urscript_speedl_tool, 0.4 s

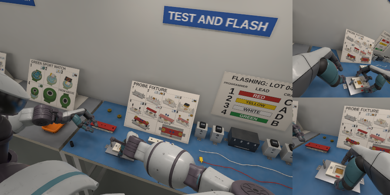R -88 818 637, -40 91 14, 34 0 94, 43, tips 21 14 153, 22 102 155, 9 54 92. L -261 728 700, 75 61 -26, -33 0 -94, 8, tips 21 -38 154, 23 -78 155, 9 -54 93. Camera 858, 3 59 81, 100 -4 0

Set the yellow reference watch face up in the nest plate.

speedl(in_tool([-0.082, 0.002, -0.154, 0.03, 0.13, -0.06]), a=5) # right
rq_move(164) # right
set_thumb([0.000, 0.000, 0.000]) # right
set_index([0.000, 0.000, 0.000]) # right
set_middle([0.000, 0.000, 0.000]) # right
speedl(in_tool([0.000, 0.000, 0.000, 0.00, 0.00, 0.00]), a=5) # left
rq_move(240) # left
set_thumb([0.000, 0.000, 0.000]) # left
set_index([0.000, 0.000, 0.000]) # left
set_middle([0.000, 0.000, 0.000]) # left
